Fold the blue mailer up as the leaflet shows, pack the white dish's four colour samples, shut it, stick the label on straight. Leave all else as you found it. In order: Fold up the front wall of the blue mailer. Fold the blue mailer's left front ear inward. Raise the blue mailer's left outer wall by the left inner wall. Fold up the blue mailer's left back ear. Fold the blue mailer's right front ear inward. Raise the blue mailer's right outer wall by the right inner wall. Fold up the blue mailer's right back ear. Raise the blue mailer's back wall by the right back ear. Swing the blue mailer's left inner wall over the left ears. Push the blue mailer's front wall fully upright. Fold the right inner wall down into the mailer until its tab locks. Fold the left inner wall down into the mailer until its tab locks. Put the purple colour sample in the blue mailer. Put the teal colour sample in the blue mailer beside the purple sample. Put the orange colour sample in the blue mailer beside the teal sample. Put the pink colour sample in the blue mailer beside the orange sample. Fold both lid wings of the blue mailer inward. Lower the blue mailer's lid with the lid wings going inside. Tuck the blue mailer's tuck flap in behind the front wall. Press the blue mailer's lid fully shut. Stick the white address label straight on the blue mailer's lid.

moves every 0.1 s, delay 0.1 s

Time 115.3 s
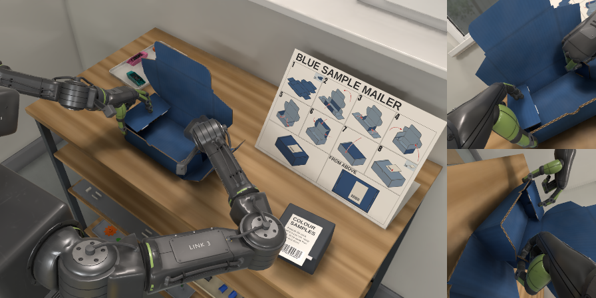C547 R488737475536587535431499573000t518537605i520552607m506545563r490543556l478541551e516696373 L437730494523597509439522424083t515506624i524411625m508405624r490459566l479461560e335680482

hold
Lt500495501i500502500m498503501l500500499
Lt500486502i500506500m498507501r500500497l500500498
Lt501478502i499510500m498512501l500500497
Lt501476502i499509500m498513501r500500497
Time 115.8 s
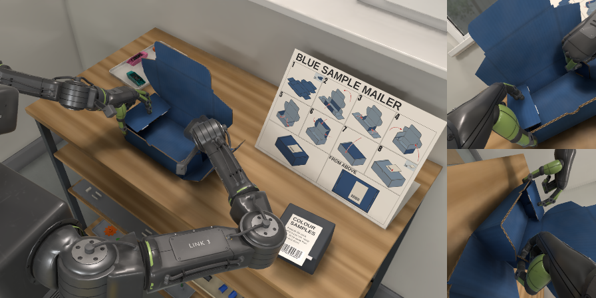C547 R488737475536587535431500573000t518537605i520552607m506545563r490543556l478541551e516695373 L436730494523597509439522424074t515501625i523418625m508405624r490459564l479461558e335680482

Lt501478500i500507499m498515500r500500497l501499497
Lt501482499i500505499m498516500r500500497
Lt501482499r500500497l501499498
L499509501t501481499i500502500m498517500r500500497l500500498
L499510500i500502500m498518500l500500498
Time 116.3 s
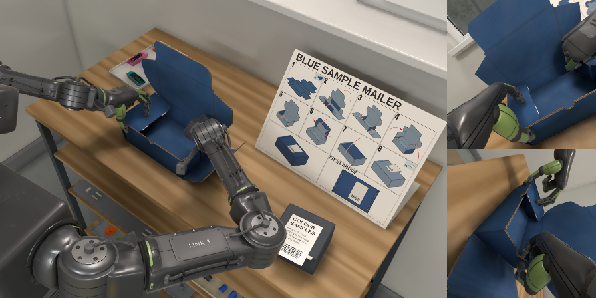C547 R488737475536587535431500573000t518537605i520552607m506545563r490543556l478541551e516695373 L436731494523597510439522424065t515495625i523426625m509405624r490459560l479460554e335680482

Lt500482499i500501500m497517500r500499497l500500498
Lt500484499l500499498
Lt501487499i500498500m498515500
Lt501491500i500496501m498512501r499499498l500499499
Lt501495500i500495500m498509501l500499499
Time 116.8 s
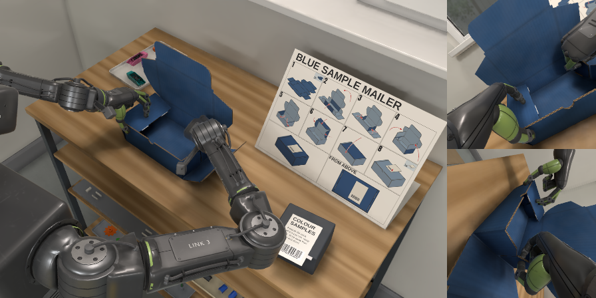C547 R488737475536587535431499573000t518537605i520552607m506545563r490543556l478541551e516695373 L436731494524597510439523424063t515495625i523426625m509408623r490458557l479459552e335680482

Rt502511494i502487491 Lt500498500i501495500m498507501
Rt501504498i501495497 Lt501500500i501496500m498506502r500500501l500500501
R501504499t500499500i500501500 Lt501500500i500497501r500500503l501501502
R500503499t500497500i499503500 Lt501500500i500498500m498505502r500501504l501502503
R500501499t500494502i499505500 Lt500498500i500501500m498506502l501501503
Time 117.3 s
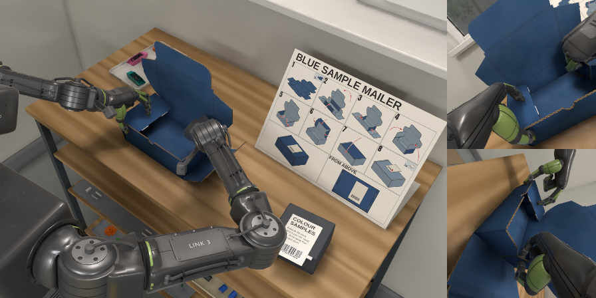C547 R488738475536587534431500573000t517536605i520552607m506545563r490543556l478541551e516695373 L437731494524597510439523424069t515498625i524419625m509409623r490458558l478459553e335680482

R500498500t500488500i498516500m500499505r500498504l500500503 Lt500495501i500502500m498507502
R500495501t500491502i498513500m500498507l500499503 Lt500493500i500503500l500499500
R500487502499500504500t500496500m500499507r500498507l501498506 L498510500t500494500i500501500r500499499l500500499
R501478502498499508500m500500506r500500504l500499503 Lt500493500i500501500m498507501r500499498l500500498
R503469500497498512500i500500501m500501504r500500504 Lt500495500
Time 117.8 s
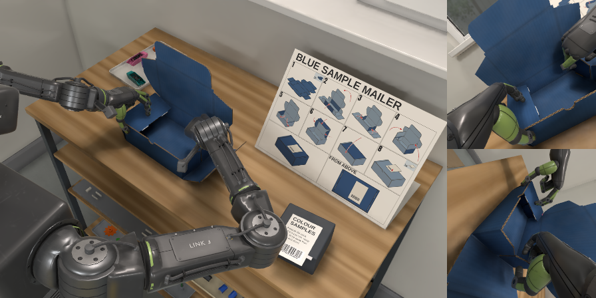C547 R488734475533589533431498573014t517526607i517567607m506543570r490541562l479540556e516695373 L437730494524597510439523424067t515497625i524421625m509409624r490458560l478459554e335680482

R504464498496497515500i500500501l500500502 Lt500497500i500499500m498506501l501500500
R505462492496497517500m500500502r500500502 Lt500498500r500500501
R505465485496497517500m500500501 Lt500498500i500498500r500501502l500500502
R506471477496497516500r500499501l500500502 Lt500499500m498505502r500501503l500501502
R506478474496497515500r500499501 Lm498504502r500501503l500501502
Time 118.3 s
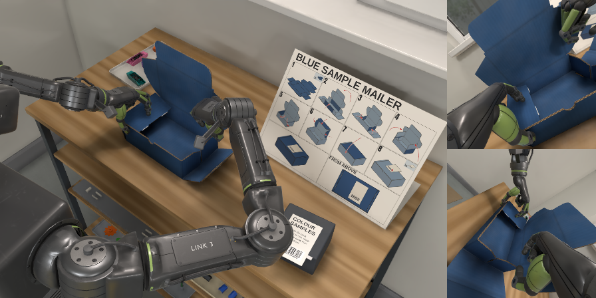C547 R490715468502596528430481569014t517526606i517567608m506543574r490541565l478540558e518689368 L437730494524597510439523424069t515498624i524420625m509410623r490459560l478460555e335680482

R504487481497498510500 Li500499500l501501502
R501495493499499504500l501499500 Lr500500502l501500502
Lt500499500
Ll500500501
Lr500501501l500500501
R499500501
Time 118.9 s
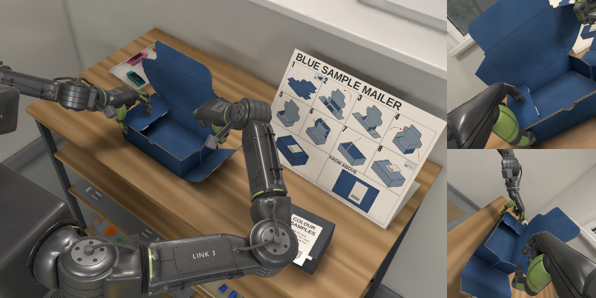C547 R490712463493596527431476568014t517526606i517567608m506543574r490540566l479539559e519690365 L437730494524597510439523424069t515499624i524419625m508410624r490459564l479461558e335680482

R499501502
R499501502
R499501502
R499500501
hold
Lr500500501
Rt500500501i500501501
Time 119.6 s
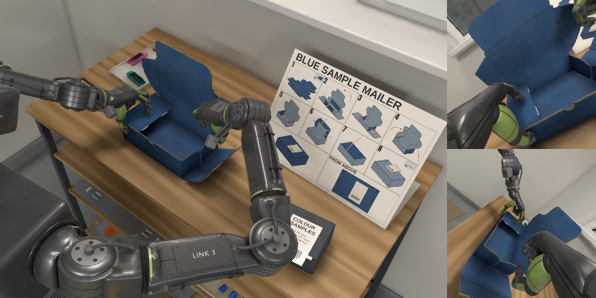C547 R490712464493596526431476568014t517526606i517567608m506543574r490540566l479539559e519690365 L437730494524597510439523424069t515499624i524419625m508410624r490460564l479461558e335680482

Rt500495507i499507508m499500508
Rt501483516i501520517m498508529
Rt499470516i503531514m499535546
Rt499468509i504529506m500560540
Ri506516500m501546521
Rt498491498i504506499m502528502
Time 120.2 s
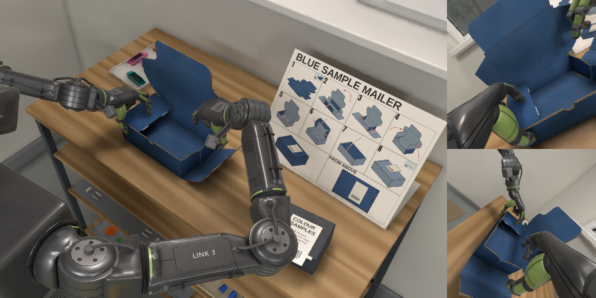C547 R490712464493596526431476568075t517498624i519600625m504576622r490540566l479539559e519690365 L437730494524597510439523424069t515499624i524419625m508410624r490460565l479461558e335680482

Rt498497499i503501500m501511499
hold
hold
hold
R500499500t500502501i500499501m500499500
R506499494500500502500t500517501i500488501m500489499
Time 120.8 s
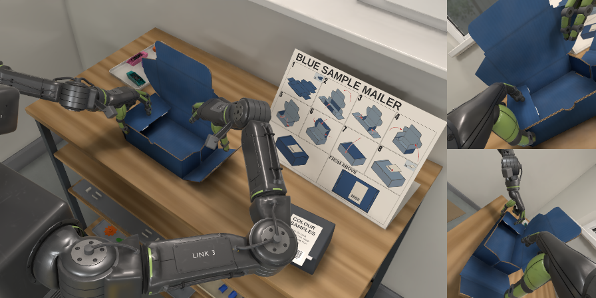C547 R490712464493596526431476568096t515488623i524606624m506606626r490540566l479539559e519690365 L437730494524597510439523424069t515499624i524419625m508410624r490460565l479461558e335680482

R512500487500499503500i500487501m500489500
R515500484500498504500t500512500i500487500m500488500
R515500484501498504500t500511500i500489500m500488500
R515500484501498504500t500514500i500488500m500488500
R515500484500498504500i500488500m500488500e503499484
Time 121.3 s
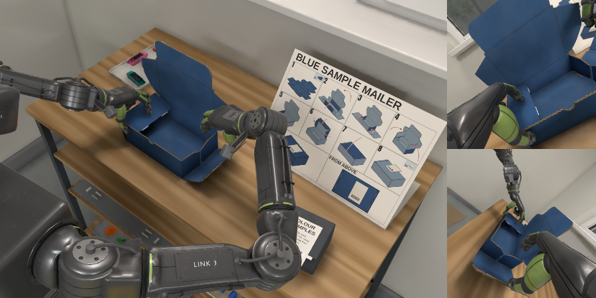C547 R498712456486595528431470566058t515512624i524584625m506586625r490540566l479539559e521692357 L437730494524597510439523424069t515499624i524419625m508410624r490460565l479461558e335680482

R514499485500499504500t500504500i500494500m500489500 Lt501500500
R514500485500499504500t500502500i500495500m500495500
R515501485500498504500t500498500i500499500m501500500
R516501485501498505500t501508499i500495499m500497499r500500499 Lt500499500i500493500m498503501
R515501485501498504500t500502500i500498500m500497500r500500501 Li500500501m498504501
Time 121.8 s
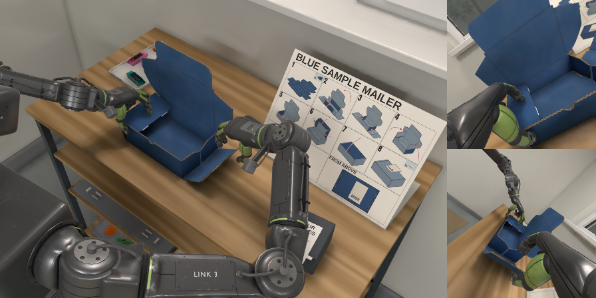C547 R505713448478593528431465563045t515517624i524576625m506578625r490540566l479539559e521692351 L437730494524597510439523424070t515499624i524419625m508410624r490460565l479461558e335681482

R514503485500498504500t500509499i500495500m500495499r500500499l500501499 Li500502500
R513507487500499504500t500498500i500501500m500500501r500500501l500500501 Lt500496501i500505500m498506502r500500499
R512511490500499504500i500501500m500501500l500500501 Lt500494501i500503500r500499498l500500499
R508517494500498504500 Lt500496501r500500497l500500498
R504521498500498504500 Lt500497500r500499498
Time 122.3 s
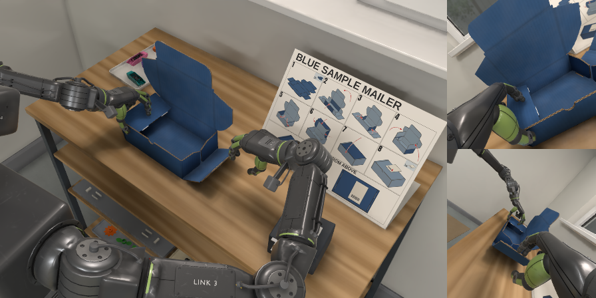C547 R512718440469591529432458561040t515519624i524574625m506575625r490540566l479539560e521695346 L437730494523597510439523424068t515497625i524420626m508409624r490459563l478461557e335681482

R500522500 Lt500498500i500499500
R498522501 Li500500499
R497521502e498506500
R496519503500500500500e498505500 Lt500498500i500499500m498505501r500500501l501500501
R488510510501500501500e498505504
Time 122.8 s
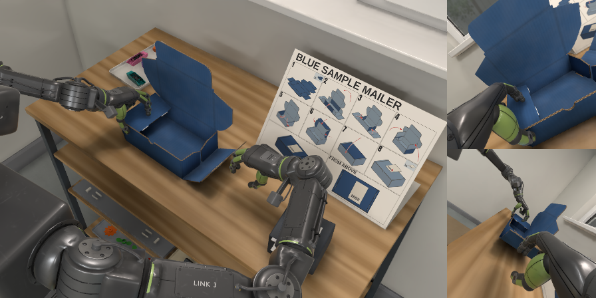C547 R512728441467590529433457560041t515519624i524574625m506575625r490540566l479539560e520699346 L437730494523597510439523424068t515498624i524421625m508410624r490459562l478461556e335680482

R479500517502500502500e498506509 Lt500499500
R475494521502500502500e498504511
R474494521502500502500e498504512 Lr500501501l500500501
R474494521503500503500e497506513
R475495521504500504500e496507513
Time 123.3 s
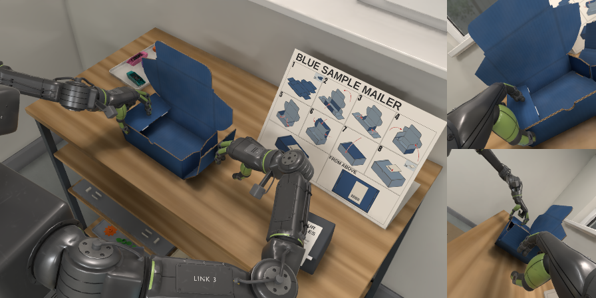C547 R500728451463587532435451558041t515519624i524574625m506575625r490540566l479539560e518702352 L437730494523597510439523424069t515498624i524419626m508410623r490460564l479461558e335680482

R475496521506500507500e495510512
R474499521508500510500
R474500521509500511500 Lr500500501
R475501521508500509500
R476503521503501503500
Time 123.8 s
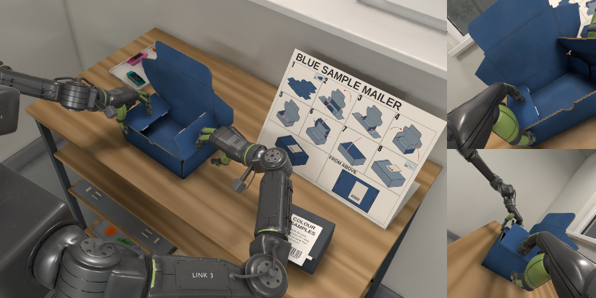C547 R488727461451576542443435551040t515519624i524573625m506575625r490540566l479539560e515709358 L437731494523597510439523424069t515498624i524419626m508410623r490460564l479461558e335680482

R477504519498501497500
R482508514493500491500i500504501m500500501 Li500493500m499503502
R488512508490499487500
R493514504488500486500e505479513
R495515502487500486500i500499500 Lt500497500m500499500r500500501l500500502
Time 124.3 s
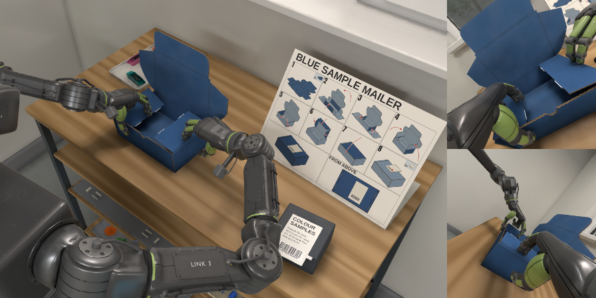C547 R480729469459584537437445555043t515519624i524577626m506578625r490540566l479539560e514708366 L436733495522597508439520423070t515497624i524413626m506412625r490460565l479461558e336681482

R498512500491500490500m500496501 Li500499500
Ri500496500m500495500
Rm500494500 Lt500497500m500501500
Ri500495499m500493499
R502507497498500498500t500504500i500498499m500497499 Lt500496500
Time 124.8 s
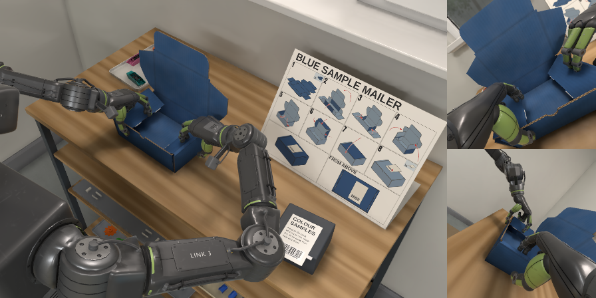C547 R479731470467590529433456560044t515519624i524578626m506578626r490540566l479539560e515703369 L436733494522597508439519423070t515497624i524412626m507411625r490460566l479461560e336681482

R502507497497500497500m500498499
R503508496496500496500i499500500
R503508496496500496500t500503500m500499500 Lt500496500
R503509496496500496500i499500500m500499500 Lt500495500m499502501
R503509497495500495500t500502500m500499500
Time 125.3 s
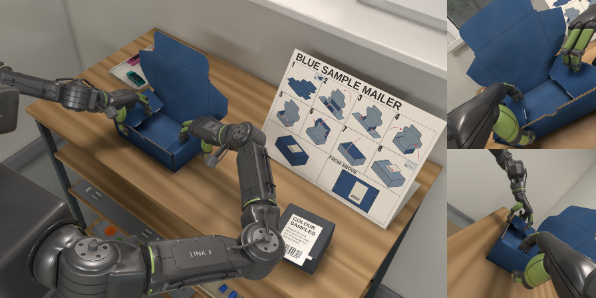C547 R479731469470592527432460561043t516523624i524581625m507581625r490540566l479539560e515701370 L436733494521597507439519423070t515496624i524412626m507411625r490460566l479461560e336681482

R502509497495500494500t499502500i500499500m499500500
R502508497495500494500t499502500i500499500m500499500
R503506497495500494500i500499500m500499500
R504504496495500494500t500501500i500497500m500497500r500500499l500500499 Lt501495501m500502500
R504504495495500495500t502515496i499489500m500490499r500500498l500500498
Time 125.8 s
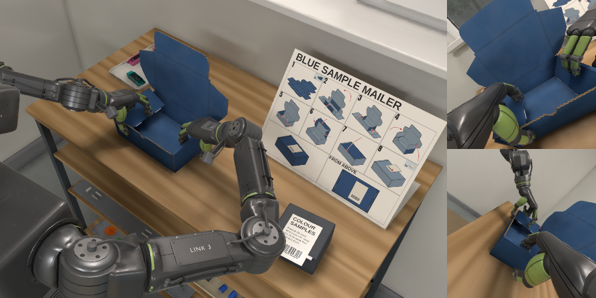C547 R480734469478596520428471563044t515526624i524585625m506585625r490540566l479539560e515698372 L436733494522597507439519423069t515495624i524412626m506411626r490460566l479461560e336681482

R505503495495500495500t503530488i499480498m499482496r500500497l501500497 Lm500503500
R505502496496501496500t505537482i498475496m499477494r500500497
R505503496497501497500t503524487r500500497l501501497
Rt502516493i498478495m500481495r500500497 Lt499498500m497503500
R505504496499500498500t502515492m500480494r500500497l500500498 Lt499499500
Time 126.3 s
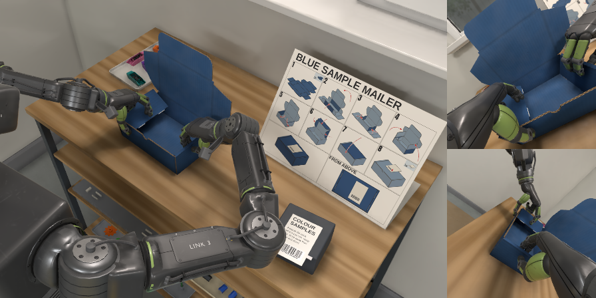C547 R480734468482597516427476565008t517552615i523575625m506575623r490540562l479540556e515696373 L436733494522597508439520424066t516492625i524412626m508411625r490460566l479461560e336681482

Rt503517491i499477495m500480494r500500497l500500498
Rt503518489i499478494l500500498 Lt499500499
Rr500501497l500501498 Lm498502500
R505505496l500501498 Lt499500499
R504505497 Lt499501500m497502500
R503505497m499480493r499501499l500501499
R503505497
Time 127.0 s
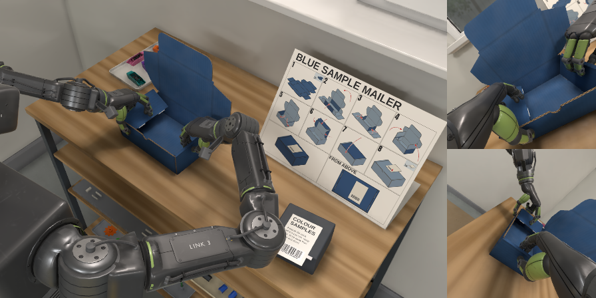C547 R480733468482597516427476564008t518551617i524574625m506574624r491541557l479541552e515696373 L437732494522597508438520424067t515494624i524412626m506412625r490460566l479461560e336681482

Lt500501500m498501501
R503505497r500502499
R500499500500500500500 L500499500500500500500m499500501
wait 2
R501500498t502521487i498481495m500483494 L499500499
Lm500499500
R502502497 Lm501498500
